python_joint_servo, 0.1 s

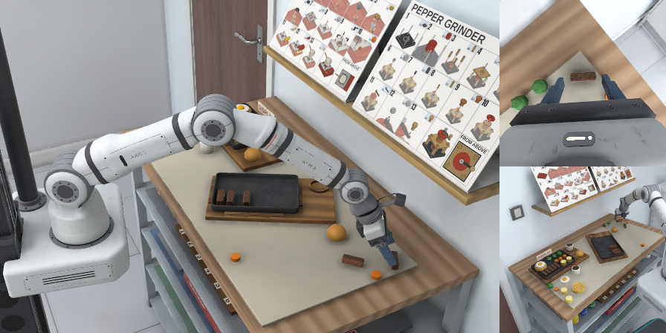R joints 17 58 65 -4 27 6, 825 -245 903, 47 -18 -86, -35 -94 0, 73. Torso joints 519. Base. Camera 180 -1333 1968, 20 81 -55, 97 -24 0
arm.servo_j([0.302, 1.019, 1.129, -0.061, 0.467, 0.107])
arm.gripper.move(0.073)
torso.move(0.519)
base.move(0.000, 0.000, 0.000)

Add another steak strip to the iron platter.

arm.servo_j([0.303, 1.067, 1.077, -0.051, 0.472, 0.090])
arm.gripper.move(0.053)
